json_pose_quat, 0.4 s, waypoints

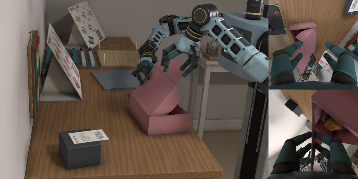R 476 -58 141, 34 87 -37, -77 2 -64, 0, tips 19 -8 128, 19 7 128, -19 9 128, -19 -9 128. L 467 171 266, 24 -35 -91, 96 -3 26, 59, tips 18 38 131, 19 -38 131, -19 -38 131, -19 38 131. Base. Camera 1061 1380 661, -33 -88 -34, -94 33 6
{"right": {"position": [0.476, -0.058, 0.141], "rotation": [0.547, -0.688, 0.460, 0.121], "gripper": 0.000, "thumb": [0.019, -0.008, 0.128], "index": [0.019, 0.007, 0.128], "middle": [-0.019, 0.009, 0.128], "ring": [-0.019, -0.009, 0.128]}, "left": {"position": [0.467, 0.171, 0.266], "rotation": [0.213, 0.716, 0.664, -0.033], "gripper": 0.059, "thumb": [0.018, 0.038, 0.131], "index": [0.019, -0.038, 0.131], "middle": [-0.019, -0.038, 0.131], "ring": [-0.019, 0.038, 0.131]}, "base": [0.000, 0.000, 0.000]}

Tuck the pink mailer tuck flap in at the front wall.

{"right": {"position": [0.477, -0.059, 0.139], "rotation": [0.547, -0.689, 0.461, 0.120], "thumb": [0.019, 0.007, 0.120], "index": [0.019, -0.020, 0.109], "middle": [-0.019, -0.019, 0.110], "ring": [-0.019, 0.022, 0.106]}, "left": {"position": [0.464, 0.072, 0.263], "rotation": [0.070, 0.718, 0.692, 0.016], "gripper": 0.060}}
